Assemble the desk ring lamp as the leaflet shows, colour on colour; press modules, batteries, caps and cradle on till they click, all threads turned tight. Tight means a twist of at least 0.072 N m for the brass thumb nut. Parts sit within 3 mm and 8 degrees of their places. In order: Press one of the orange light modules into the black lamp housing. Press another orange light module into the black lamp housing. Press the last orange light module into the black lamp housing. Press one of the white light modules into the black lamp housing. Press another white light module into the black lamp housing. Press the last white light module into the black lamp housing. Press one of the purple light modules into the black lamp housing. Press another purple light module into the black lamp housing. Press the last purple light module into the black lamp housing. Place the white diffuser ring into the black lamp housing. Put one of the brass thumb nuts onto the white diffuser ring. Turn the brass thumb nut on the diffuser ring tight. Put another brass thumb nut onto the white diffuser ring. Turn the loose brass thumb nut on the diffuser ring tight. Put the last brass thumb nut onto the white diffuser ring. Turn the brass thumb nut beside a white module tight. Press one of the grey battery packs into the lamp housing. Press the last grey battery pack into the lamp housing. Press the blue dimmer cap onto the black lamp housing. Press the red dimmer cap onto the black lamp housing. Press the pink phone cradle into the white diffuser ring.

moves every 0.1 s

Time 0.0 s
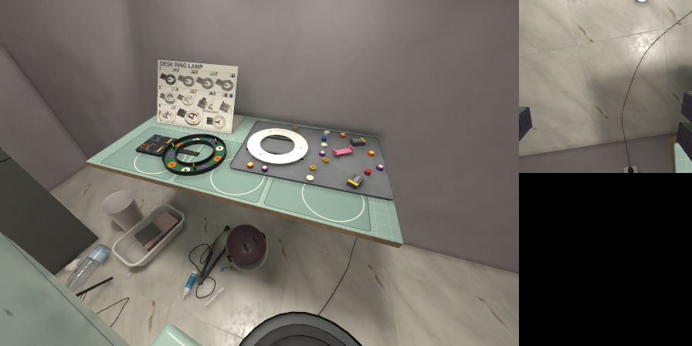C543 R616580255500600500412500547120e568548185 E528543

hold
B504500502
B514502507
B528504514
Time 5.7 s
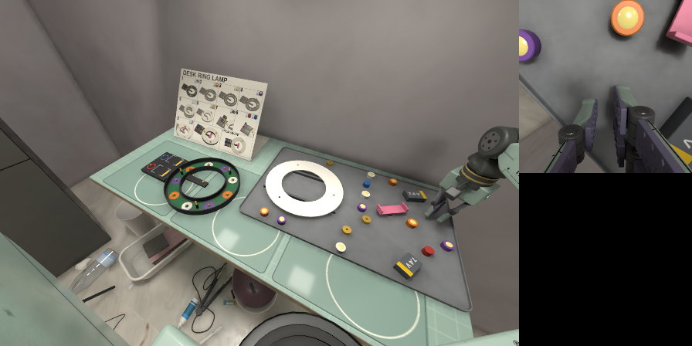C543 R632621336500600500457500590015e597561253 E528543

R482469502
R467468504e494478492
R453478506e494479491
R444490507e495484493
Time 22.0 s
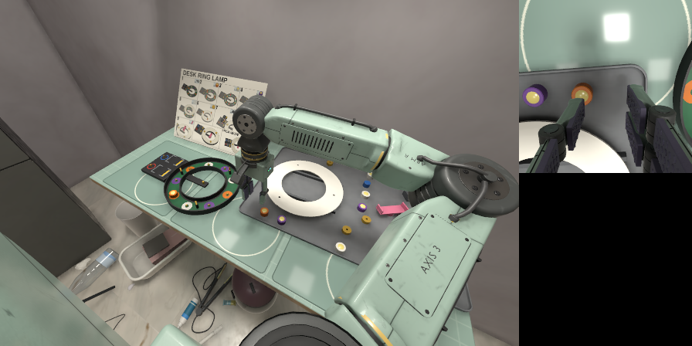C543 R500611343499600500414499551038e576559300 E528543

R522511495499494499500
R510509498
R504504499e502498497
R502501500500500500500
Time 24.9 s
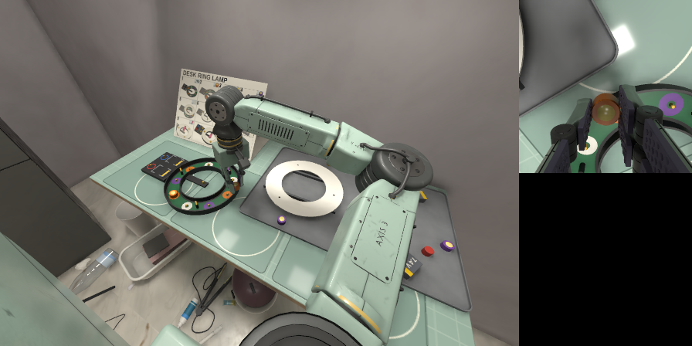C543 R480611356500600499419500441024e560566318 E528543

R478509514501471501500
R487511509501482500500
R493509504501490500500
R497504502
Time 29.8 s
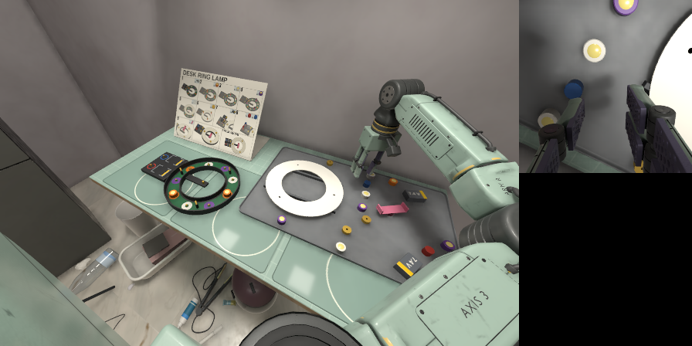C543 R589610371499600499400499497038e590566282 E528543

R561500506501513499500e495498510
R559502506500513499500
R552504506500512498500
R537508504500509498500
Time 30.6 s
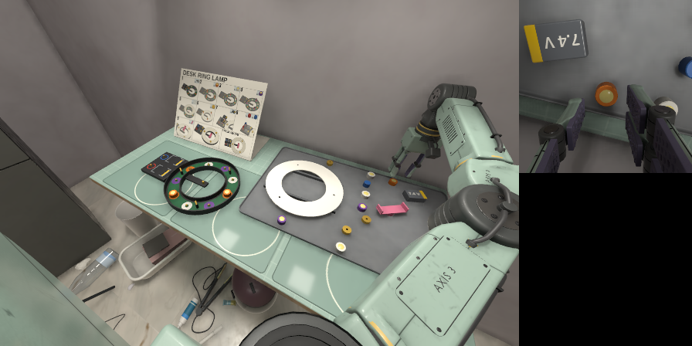C543 R621614373499600500402499521038e585568292 E528543

R500500501500500499500
hold
R500500500
R500502500
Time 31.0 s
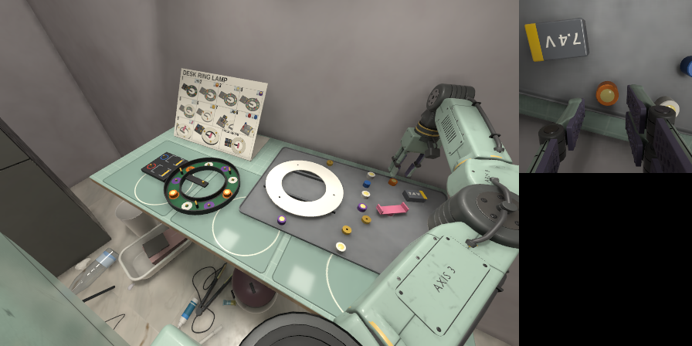C543 R621614374500600500402500521038e585568292 E528543

R499511501
R498521502
R499525501
R500522500500500500476
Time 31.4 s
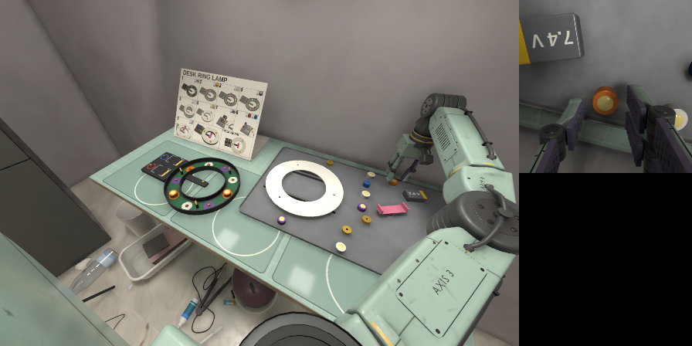C543 R620621374500600500402500521038e585572291 E528543

R500513500
R499504500
hold
hold
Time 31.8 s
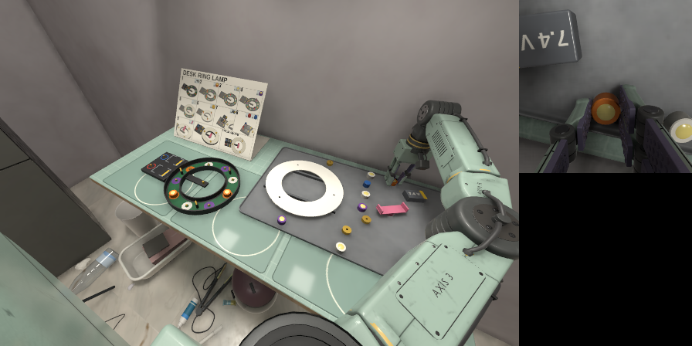C543 R620625374500600500402500521025e586574291 E528543

hold
hold
hold
R500498500
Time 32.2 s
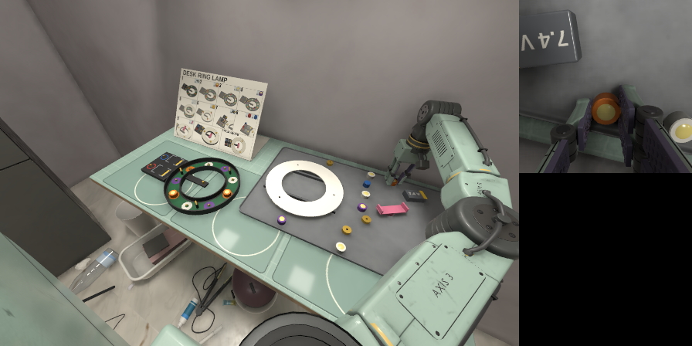C543 R620625374500600500402500521024e586574291 E528543

R499488500e499490502
R494476501500499500500e498484502
R480468502500497500500e499482498
R464468504500494500500
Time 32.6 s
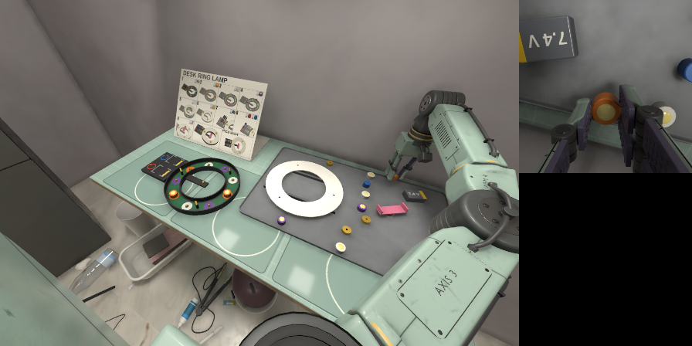C543 R617616375500600500402500519024e586568290 E528543

R450478505499492500500
R441491506499491501500
R439499506500490501500e501498499
R439501506500490501500e499498501
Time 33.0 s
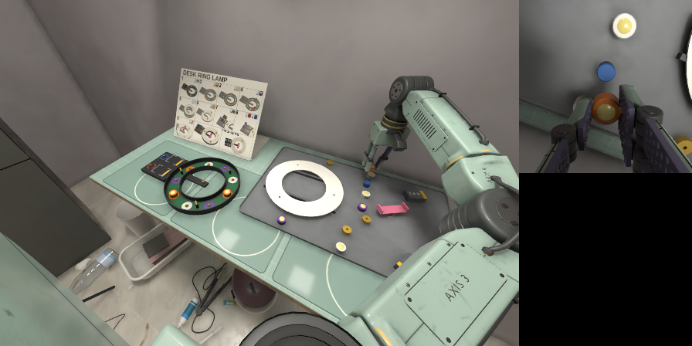C543 R593610377501600500400501506024e586565288 E528543

R437500506500490501500e496500508
R437501507500490501500e493500513
R437501507499490501500e490501516
R436500506500490501500e489500517
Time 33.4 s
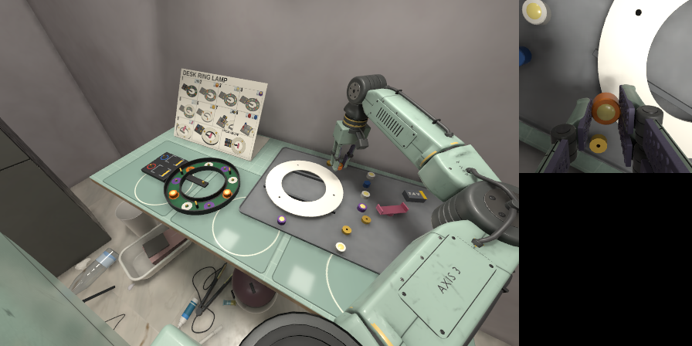C543 R566610380501600500400501491024e584565293 E528543

R438500506500490501500e487500519
R437500507500490501500e483499523
R438501507500490500500e480499525
R438501506500490500500e478499525
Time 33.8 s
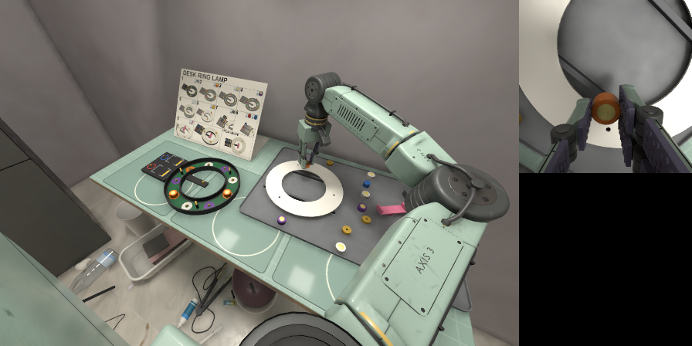C543 R538610382501600500403501476024e576565302 E528543

R439500506500490501500e476498525
R438499506500490501500
R439499506500490500500
R438500507500490500500e466501527
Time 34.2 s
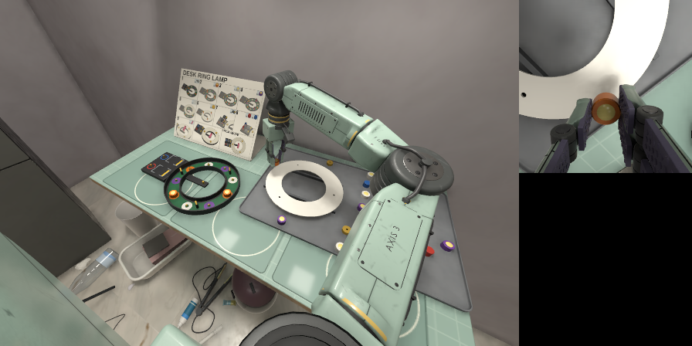C543 R512610385501600500408500462024e564564314 E528543

R438500507500490501500e464499525
R439500506501490501500e462497523
R437500506501490500500e457499523
R437500506500490500500e453500522
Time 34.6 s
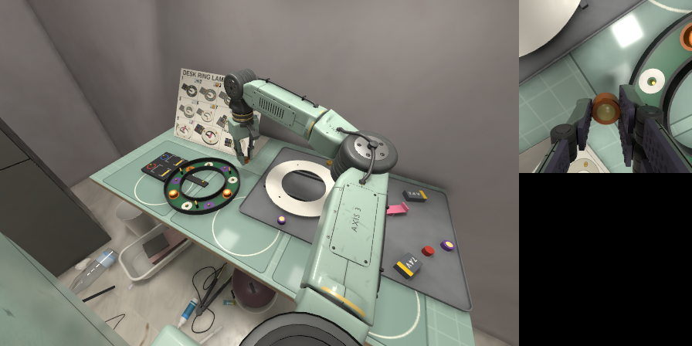C543 R484610388500600500414500448024e547564325 E528543

R438501506500490500500e451499519
R438500507501490501500e451500515
R438500507501490501500e448501512
R439501506501490500500e443501510
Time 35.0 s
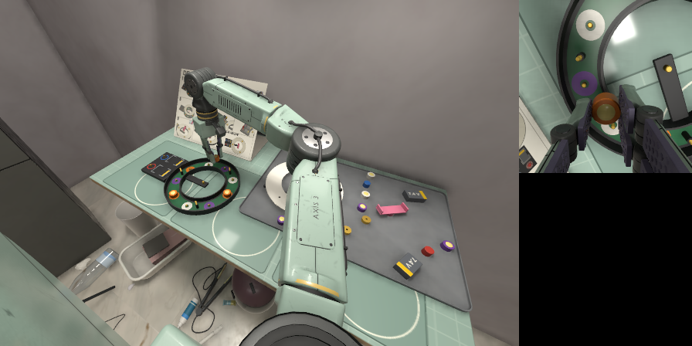C543 R457610391500600499423499436024e524564332 E528543

R441503506501491500500e442502506
R446505506501492501500e446503502
R464509504501494501500
R480511503501496500500
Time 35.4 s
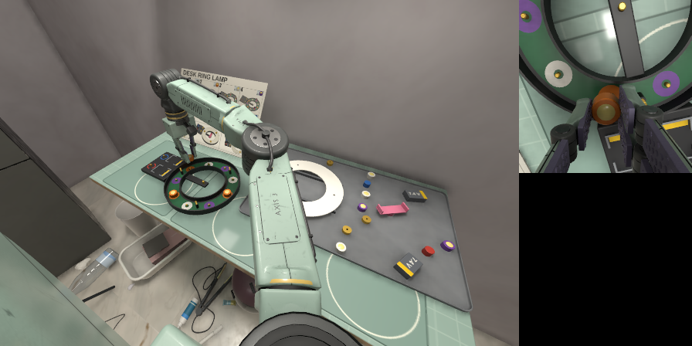C543 R436612393500600499431500427024e502565333 E528543

R491509502
R497504501
hold
hold
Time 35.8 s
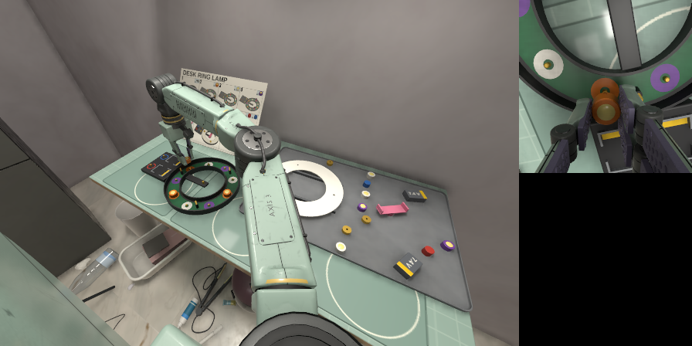C543 R433615393500600500433500426024e499566333 E528543

R500509501
R500517501500499500500
R500519501
R500515500
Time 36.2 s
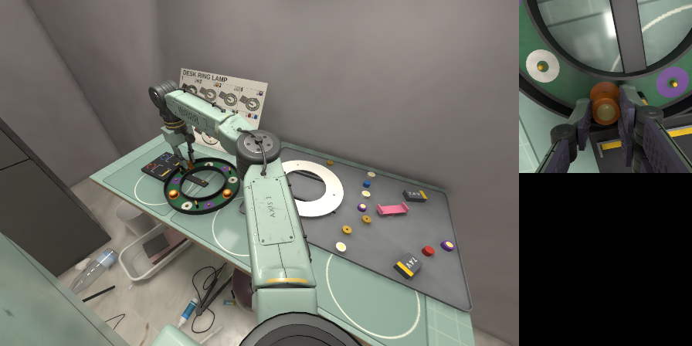C543 R433620393500600500433500425024e500569333 E528543

R500512500
R500511500
R500511500
R500513500
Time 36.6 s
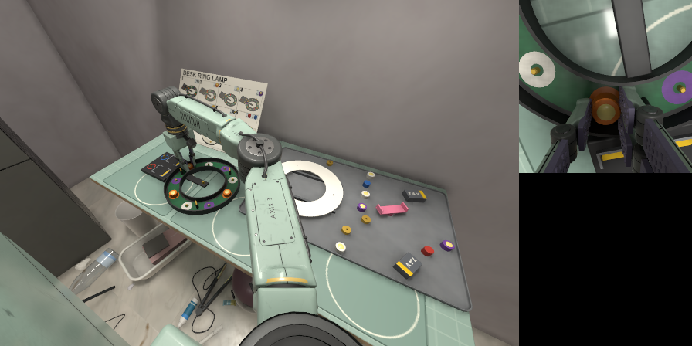C543 R433624394500600500433500426024e500571334 E528543

R500513500
R500509500
R500503500
R500499500
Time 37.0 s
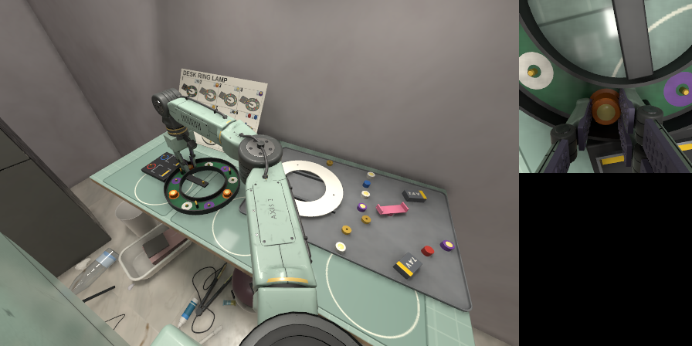C543 R433625393500600500433500426024e501572334 E528543

R500498500
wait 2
R500499500
R500500500500500500510e501495499
R500500500500500500507e501495499
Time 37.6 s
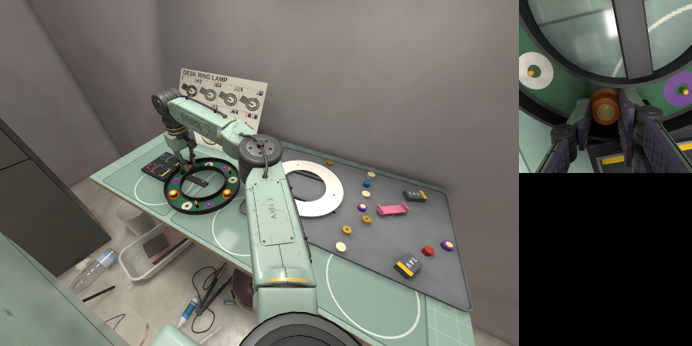C543 R433625393500600500433500425024e501571334 E528543

hold
hold
R500498500
R501488500
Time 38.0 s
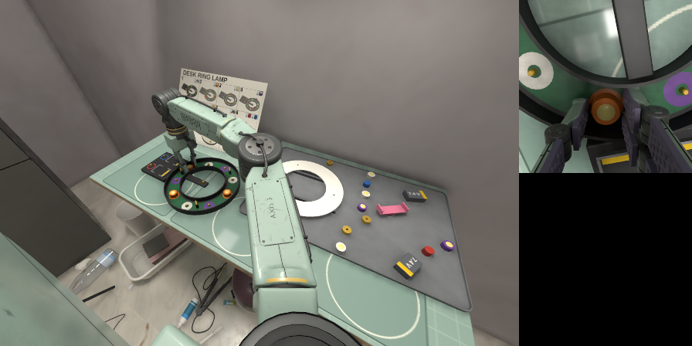C543 R433625393500600500433500426031e501571334 E528543

R505477500500501500500
R519468499500503500500
R534468498500506500507
R549478497500509500500
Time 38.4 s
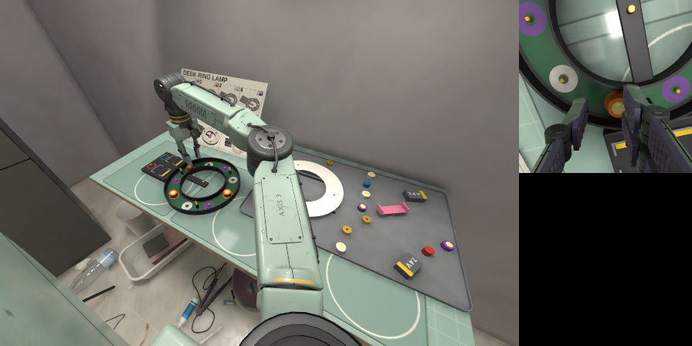C543 R441612393500600501430501429031e508565333 E528543

R557492496499510500500e555494495
R561499496499511500500e556496492
R563500496499511500500e555497488
R563500496499511500500
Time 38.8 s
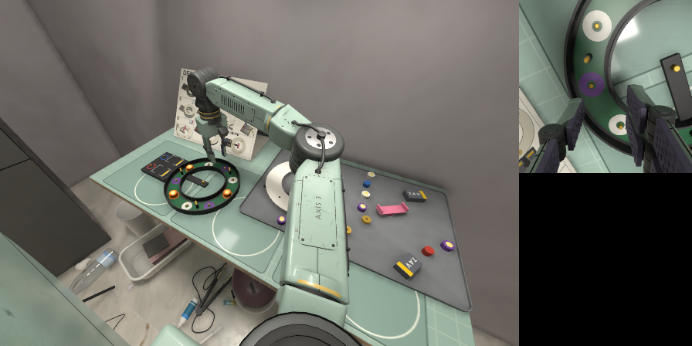C543 R466610391500600501420500441038e532563330 E528543

R562500496499511500500
R562501496499511500500e545502482
R561501496499510500500e541499480
R561500496499511499500e538499478
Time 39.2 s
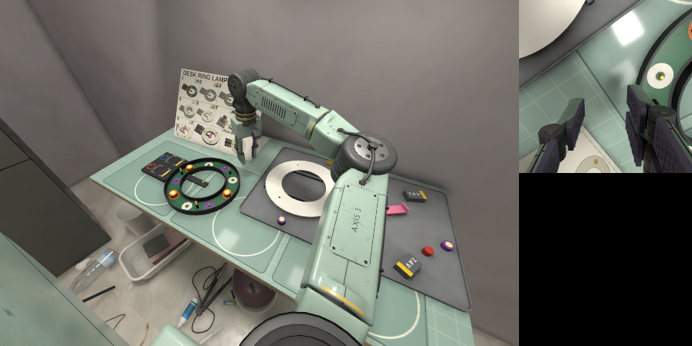C543 R493610390499600500411500454038e552564322 E528543

R562500496500511499500e536500477
R561500496500510500500e533501477
R561500496499511500500e530501476
R560500496499511500500e526501478
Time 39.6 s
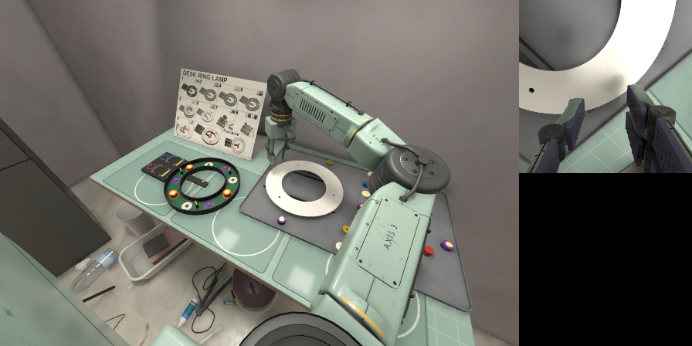C543 R520610388499600500405500470038e567564312 E528543

R561500497500511499500e524500477
R561500497500510499500e521501478
R562500496500511500500e519501480
R561500496500511500500e516500482
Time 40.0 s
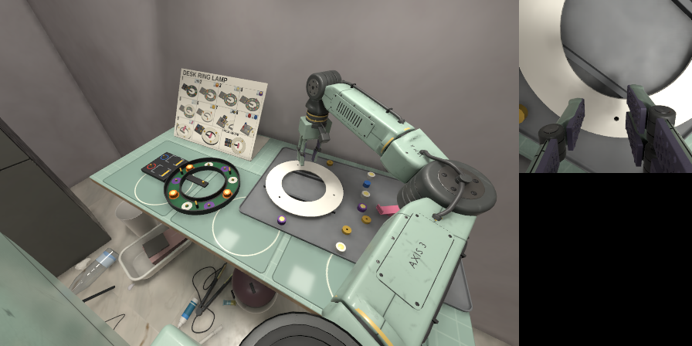C543 R546610386499600500401499485038e576565302 E528543

R562500496500511499500e514501482
R561500496500510499500e511501486
R561500496500511500500e508499490
R561501496500511500500e506500492
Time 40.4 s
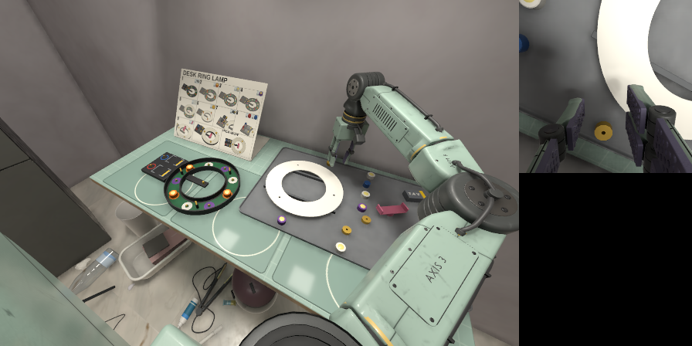C543 R573610384499600500400499502038e581565296 E528543

R560501496500511499500e503500496
R558502496500510499500e501501499
R551504497500509499500e498501502
R537507498500506499500e498502503
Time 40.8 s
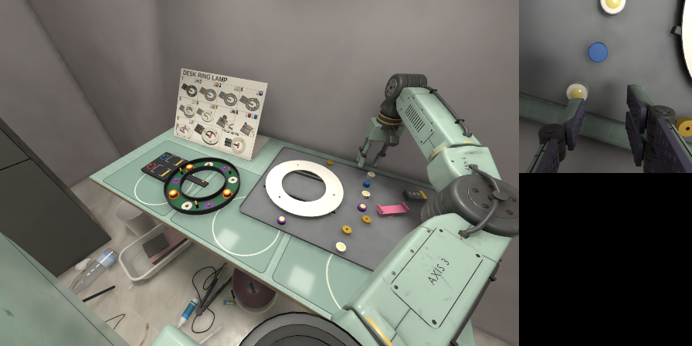C543 R598611383499600500401499517038e582565295 E528543

R521510499500504499500
R509508501
R504504501
hold
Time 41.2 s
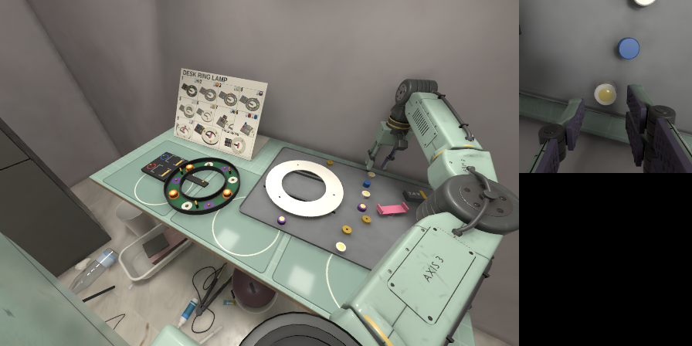C543 R604614382500600500402500520038e581567296 E528543

hold
R499512500
R499522500
R500525500
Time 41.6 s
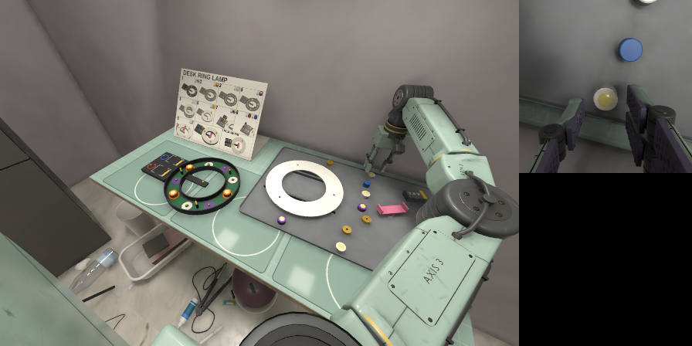C543 R604619382500600500402500520038e582569296 E528543

R500521500500500500476
R499512500
R499505500
hold
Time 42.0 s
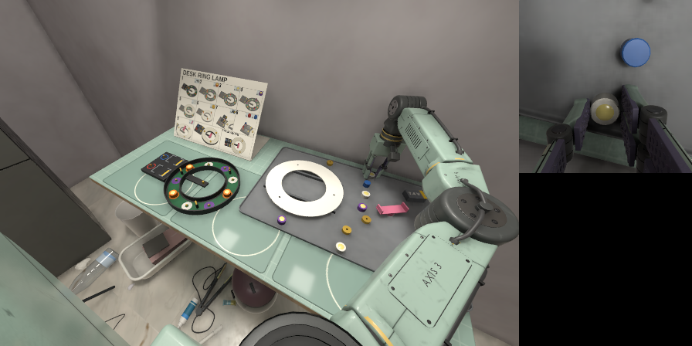C543 R604625382500600500402500520025e583573295 E528543

hold
hold
hold
hold
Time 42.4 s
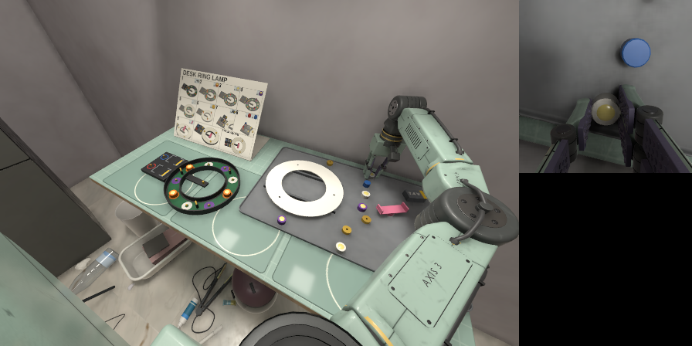C543 R604625382500600500402500520024e583573295 E528543

R500498500
R499488500
R495477501
R482469502500499500500e497483499
